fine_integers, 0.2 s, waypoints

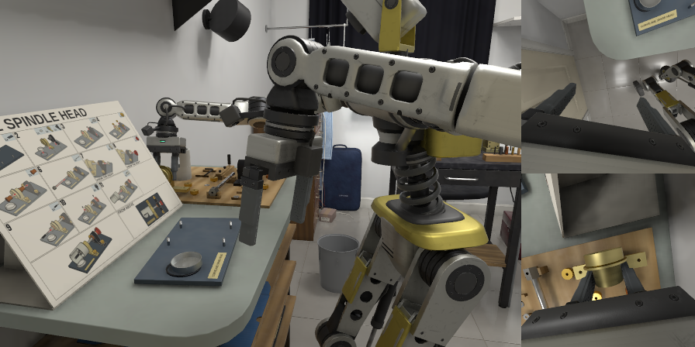R 590 -358 923, 8 24 -97, 94 -33 0, 44. L 354 320 1030, 15 0 -99, -68 -73 -10, 110. Base. Camera 427 793 1229, -11 -96 -26, -99 12 -2
58974,-35846,92318,-24290,-17165,-3135,4382,35370,31976,102999,-28629,11325,-2157,11000,0,0,0

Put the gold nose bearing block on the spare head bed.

56089,-33834,95644,-24149,-17312,-3257,3373,35279,31999,103044,-28625,11323,-2179,11000,-3,-1,2
